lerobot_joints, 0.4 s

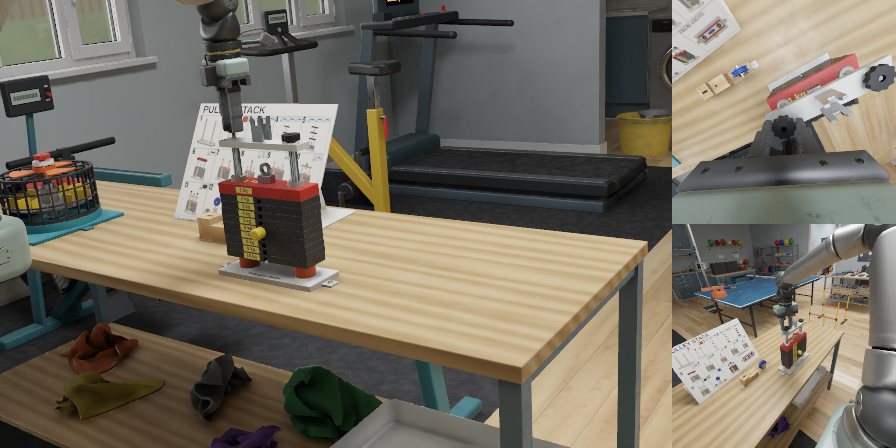R joints 69 35 57 101 -33 62 -160, 486 -236 1070, 0 0 -100, -36 -93 0, 33. Torso joints 584. Base. Camera -536 -1310 1294, 74 61 -28, 61 -78 -9
{"j1.pos": 69.5, "j2.pos": 35.2, "j3.pos": 57.1, "j4.pos": 101.1, "j5.pos": -33.0, "j6.pos": 62.1, "j7.pos": -159.9, "grip.pos": 30, "t1.pos": 583.6, "forward.pos": 0.0, "left.pos": 0.0, "turn_left.pos": 0.0}

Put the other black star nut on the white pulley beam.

{"j1.pos": 69.1, "j2.pos": 35.8, "j3.pos": 56.5, "j4.pos": 101.6, "j5.pos": -33.6, "j6.pos": 61.1, "j7.pos": -159.4, "grip.pos": 0, "t1.pos": 583.6, "forward.pos": 0.0, "left.pos": -0.2, "turn_left.pos": 0.0}
